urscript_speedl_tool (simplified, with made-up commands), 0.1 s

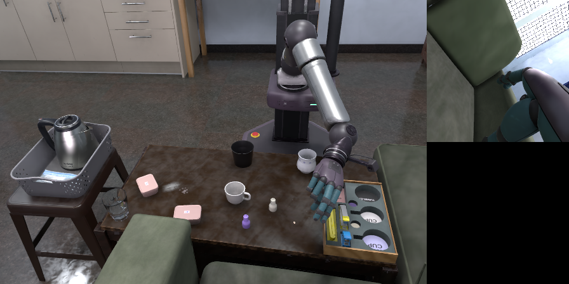R 205 680 602, -53 72 -45, -11 -58 -81, 96, tips 15 -13 123, 24 105 124, 6 106 126, -10 41 66, -21 39 60. Base. Camera 908, -5 59 81, 100 9 0

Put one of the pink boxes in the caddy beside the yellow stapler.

speedl(in_tool([-0.206, -0.014, 0.066, 0.27, 0.72, 0.01]), a=5)
rq_move(1)
set_thumb([0.000, 0.000, 0.000])
set_index([0.000, 0.000, 0.000])
set_middle([0.000, 0.000, 0.000])
set_ring([0.000, 0.000, 0.000])
set_little([0.000, 0.000, 0.000])
set_base([0.000, 0.000, 0.00])
